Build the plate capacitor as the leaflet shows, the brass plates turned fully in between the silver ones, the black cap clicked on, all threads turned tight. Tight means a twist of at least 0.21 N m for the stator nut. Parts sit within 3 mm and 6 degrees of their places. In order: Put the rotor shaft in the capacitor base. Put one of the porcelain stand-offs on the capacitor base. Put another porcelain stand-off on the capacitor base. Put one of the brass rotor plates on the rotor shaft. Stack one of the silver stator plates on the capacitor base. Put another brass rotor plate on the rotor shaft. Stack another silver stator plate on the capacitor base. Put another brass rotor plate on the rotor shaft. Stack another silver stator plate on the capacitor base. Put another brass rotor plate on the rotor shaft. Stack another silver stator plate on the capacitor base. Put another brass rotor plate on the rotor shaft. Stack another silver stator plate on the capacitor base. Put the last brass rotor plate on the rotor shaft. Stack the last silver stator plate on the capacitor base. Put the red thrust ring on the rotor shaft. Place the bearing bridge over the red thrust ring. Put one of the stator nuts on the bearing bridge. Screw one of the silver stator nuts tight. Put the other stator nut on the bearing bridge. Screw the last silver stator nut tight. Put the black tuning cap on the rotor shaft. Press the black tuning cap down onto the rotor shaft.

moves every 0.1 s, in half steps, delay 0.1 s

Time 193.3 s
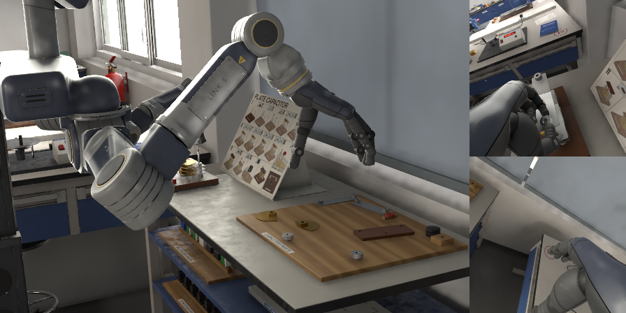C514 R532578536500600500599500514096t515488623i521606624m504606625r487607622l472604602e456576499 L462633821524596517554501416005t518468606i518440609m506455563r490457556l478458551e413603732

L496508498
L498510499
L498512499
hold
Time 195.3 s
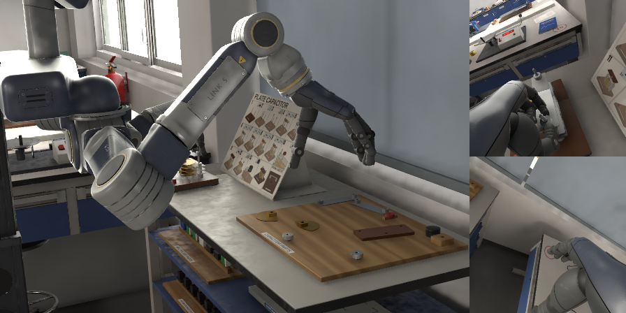C514 R532578536500600500599500514096t515488623i521606624m504606625r487607622l472604602e456576499 L462644821521596517553504415005t518468607i518440609m506455563r490457556l478458551e414606730

L499520497
hold
hold
hold
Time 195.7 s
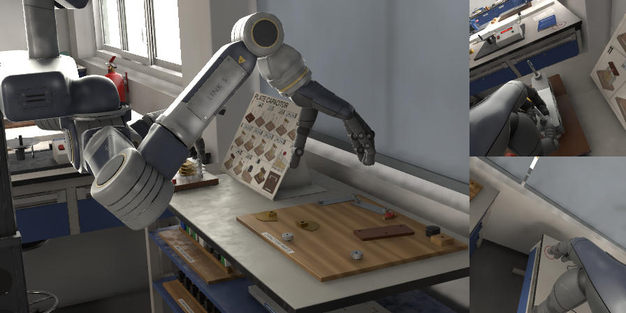C514 R532578536500600500599500514096t515488623i521606624m504606625r487607622l472604602e456576499 L462649821521596517553504415005t518468607i518440609m506455563r490457556l478458551e414607729

Lt500496498i501505497
Lt500501500i500501500
Lt500502500i500499500
Lt500504501i500497500
Lt500504500i500496500
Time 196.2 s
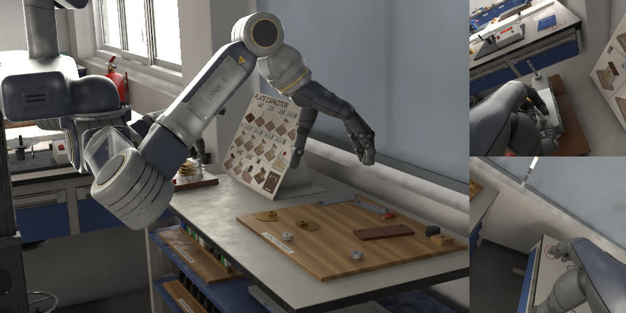C514 R532578536500600500599500514096t515488623i521606624m504606625r487607622l472604602e456576499 L462649821521596517553504415007t518469607i518439609m506455563r490457556l478458551e414607729

Lt499507500i499491499m500501503r500501502l500501501
Li499492499m500502506r500503503l500500503
Lm500502508r500502506l500501503
Lm500500506r500501504l501502506
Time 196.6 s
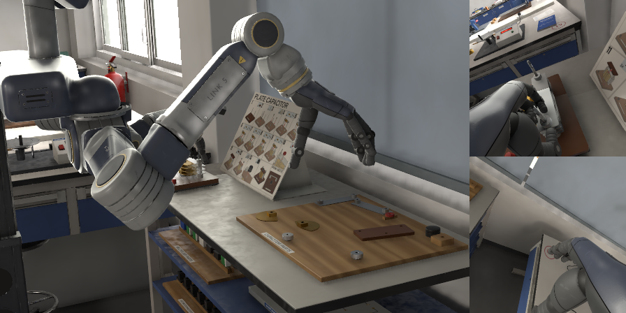C514 R532578536500600500599500514096t515488623i521606624m504606625r487607622l472604602e456576499 L462648821521596517553504415017t517476607i517431608m506456566r490459558l478459552e414607729

Lm500500505r500500503
Lr500500502l500500503
Lm500500502r500500502l500500502
L498482499r500500502
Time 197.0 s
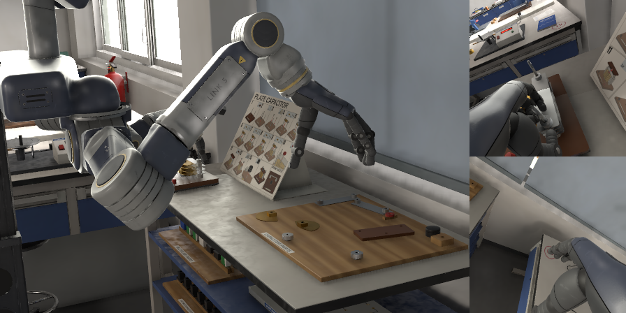C514 R532578536500600500599500514096t515488623i521606624m504606625r487607622l472604602e456576499 L462649821521596517553504415019t517477607i517429608m506457573r490460563l479461558e414607729

L498456499r500500502
L499430497r500500502
L502410490e496472514
L515416470
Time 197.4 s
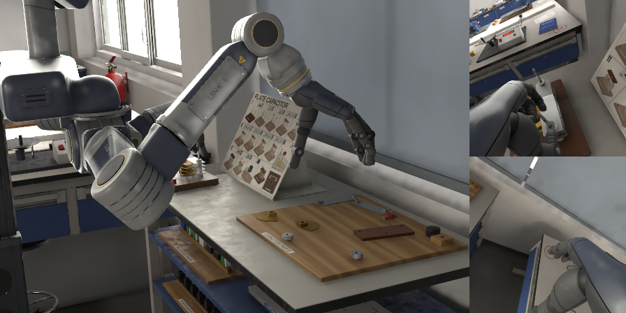C514 R532578536500600500599500514096t515488623i521606624m504606625r487607622l472604602e456576499 L462640821521596518553504415019t517477607i517429608m506457574r490460565l479461559e414605730

L533448438500504500500
L545480415499504497500
L551498407499504497500
L553506407498504499500
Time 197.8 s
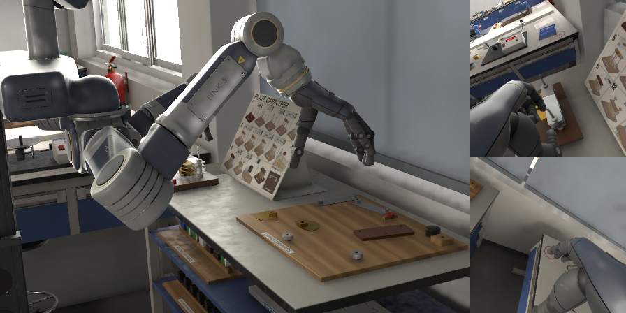C514 R532578536500600500599500514096t515488623i521606624m504606625r487607622l472604602e456576499 L469628809522596517552504415019t517477607i517429608m506457574r490460566l479461559e413607730

L551510407498504499500e517526477
L551510407e518522477
L551510407500504500500e524520475
L550512409500504500500e526518474
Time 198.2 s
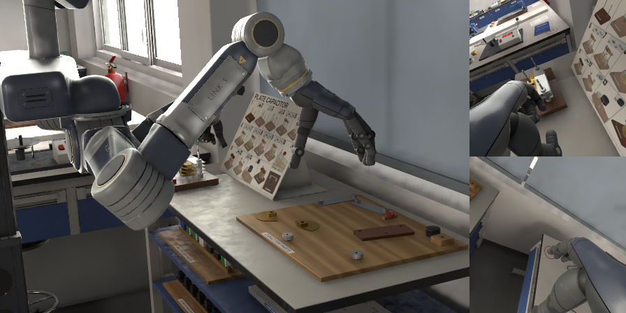C514 R532578536500600500599500514096t515488623i521606624m504606625r487607622l472604602e456576499 L480629789524596517550503413019t517477607i517429608m506457574r490460566l479461559e417613724

L550512409498504499500e529516473
L550514409498504499500e532514472
L550514410498504499500e532510470
L550516410498504499500e535508469
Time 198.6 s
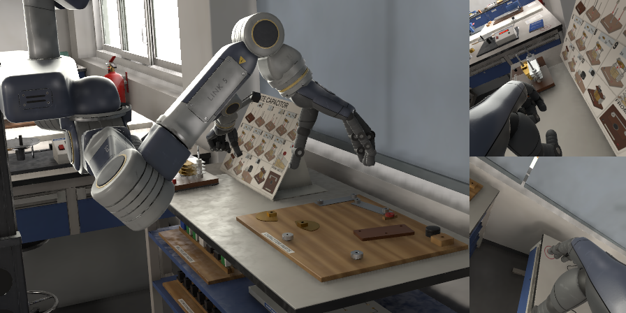C514 R532578536500600500599500514096t515488623i521606624m504606625r487607622l472604602e456576499 L492632768524596516547503412019t517477607i517429608m506457574r490460566l479461559e423617718

L550516410499504497500e535506469
L550518410e536504468
L548520410498504499500
L549522412
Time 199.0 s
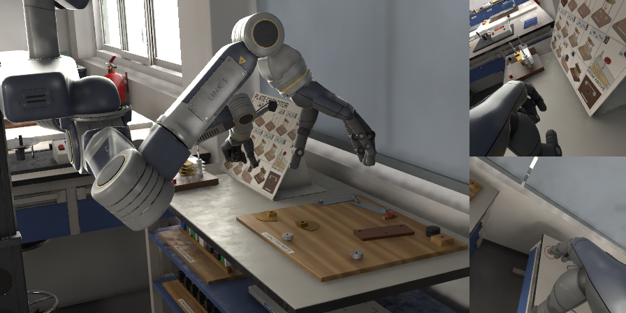C514 R532578536500600500599500514096t515488623i521606624m504606625r487607622l472604602e456576499 L503636748526595515545502411019t517477607i517429608m506457574r490460566l479461559e430619711

L549522412500504500500
L549522412501504498500
L547524411499504497500
L546526413499504497500e538488458
